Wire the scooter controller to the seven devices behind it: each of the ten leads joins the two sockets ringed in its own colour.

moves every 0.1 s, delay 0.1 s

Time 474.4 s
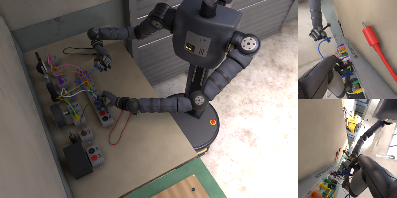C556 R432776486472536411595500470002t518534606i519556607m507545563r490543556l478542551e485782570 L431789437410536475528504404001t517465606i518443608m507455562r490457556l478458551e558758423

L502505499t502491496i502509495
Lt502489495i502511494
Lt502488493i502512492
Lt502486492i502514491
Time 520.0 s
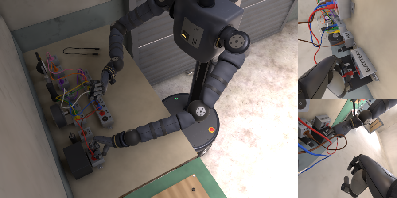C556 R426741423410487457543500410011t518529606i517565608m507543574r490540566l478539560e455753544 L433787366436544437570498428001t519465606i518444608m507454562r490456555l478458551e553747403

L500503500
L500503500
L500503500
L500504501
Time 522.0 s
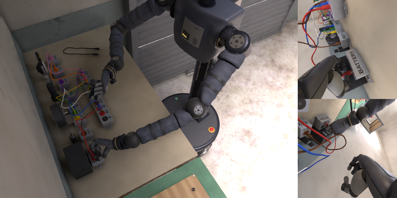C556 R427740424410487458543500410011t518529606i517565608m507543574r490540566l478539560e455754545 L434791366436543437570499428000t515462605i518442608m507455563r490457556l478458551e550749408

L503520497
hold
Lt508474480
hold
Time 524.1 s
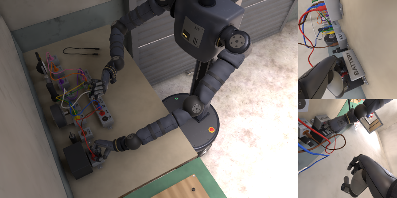C556 R427740424410487458543500410011t518529606i517565608m507543574r490540566l478539560e455754545 L434794366436543437570499428000t513461604i518441607m507455563r490457556l478458551e549750409

L498499503t500501500i500500499
L499499502t500501500i500498500
Lt499502500i499497500
L498496501i500498500
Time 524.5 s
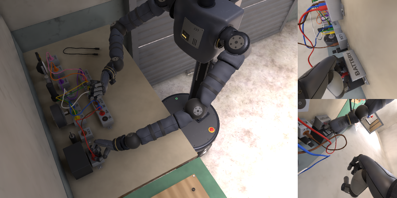C556 R426741423410487457543500410011t518529606i517565608m507543574r490540566l478539560e455754544 L434794366436544437570498428001t513464605i518440607m507455563r490457556l478458551e550750408

L498486501t500501499i500498500e505491489
L499477501t504501501i500504501m499501511r500503511l501503509
L500482501t504501501
L501491501i500505500r500501508
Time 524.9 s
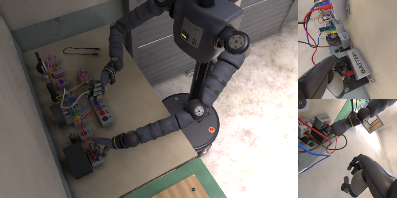C556 R426741423410487457543500410011t518529606i517565608m507543574r490540566l478539560e455754545 L433789366436544437570498428004t514466605i518439608m507456565r490459558l479459553e552747404

Li501506500l500500502
hold
Li501505499m500500501
L500501500i500505499
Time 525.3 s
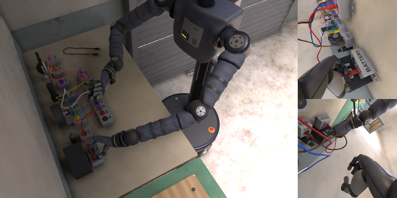C556 R426741423410487458543500410011t518529606i517565608m507543574r490540566l478539560e455754545 L433786366436544437570498428001t517467606i519446609m506457574r490460566l479461559e553746402

L500502500t500499500i500502499
L501503500t501492497i501506496m500500498r500500498l500499499
L502505499t502486494i503511492m500500497r500500497l500500497
L502507499t502484492i503514490m500500497l501500497
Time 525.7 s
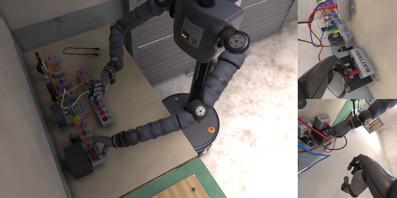C556 R426741423410487458543500410011t518529606i517565608m507543574r490540566l478539560e455754545 L433787367436544437570498428000t517465606i519448608m506457573r490460565l479461559e553746403

L503509499m500500497r500500497l501500497
L504511498i503514491m500500497r500500497
L504512497m500500497l500500498
L505514497m500500497r500500497l500500498
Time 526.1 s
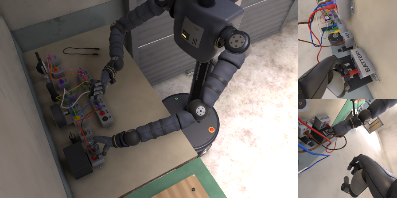C556 R426741424410487458543500410011t518529606i517565608m507543574r490540566l478539560e455754545 L433787366436543437570499428000t517463605i519448607m506457569r490460561l479461555e553747403

L504514498
L503514499m500500497r500499497l500499498
hold
L503510499t502486492i503515490m500500497l500499498
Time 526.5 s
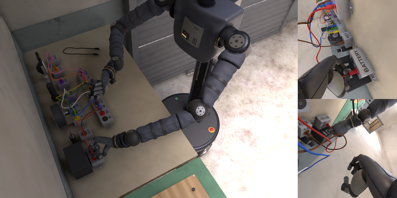C556 R426741424410487458543500410011t518529606i517565608m507543574r490540566l478539560e455754545 L433788366436543437570499428000t517463605i519448607m506457566r491460559l479460553e553748404

Lm500499498r499499499
hold
L503509499l500499500
L501504500t502490495i502509494m500500502r500500501l500500501
L500498500t501498499i500499498m500500506r500502503l501501505
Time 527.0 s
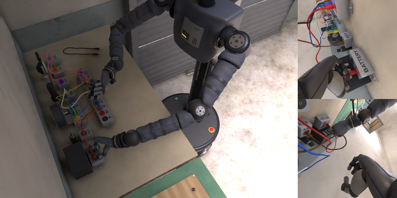C556 R426741424410487458543500410011t518529606i517565608m507543574r490540566l478539560e455754545 L433788366436544437570499428000t517463605i519448608m506456563r490458557l478459551e553747404

L499497500t500504501i499491500m500501506r500501506l500501504
R502500500 L500496500t500505501i499490500m500501508l500501503
R509499505 L501495502t500506502i499491501r500500503l501502503
R517500510 L503496504t500503501i500497501r500500502l501501503
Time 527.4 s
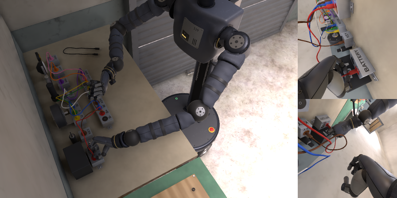C556 R427741423410487457543500410011t518529606i517565608m507543574r490540566l478539560e455754545 L433787366436544437570498428004t518467606i518439607m506457572r490460563l478460556e554746402

R527500515501501497500 L506494506t500501500m500499502r500500502
R534500518503502493500e499497509 L509490507r500500502e515489483
R531500515506503485500 L515487509t500499500i500501500r500500502l500500501
R523500511509505478500 L521486512t500499500
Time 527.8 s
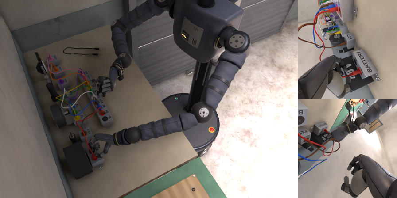C556 R439741430409496459541500409011t518529606i517565608m507543574r490540566l478539560e455753548 L436783369436544437570498428007t518469607i518437608m506456574r490460565l479461559e560742395

R518501509510505476500 L531484513
R516502508510505475500 L541482512
R516503508510506474500 L546476514503498498500
R516504507509506474500 L546470517505497496500
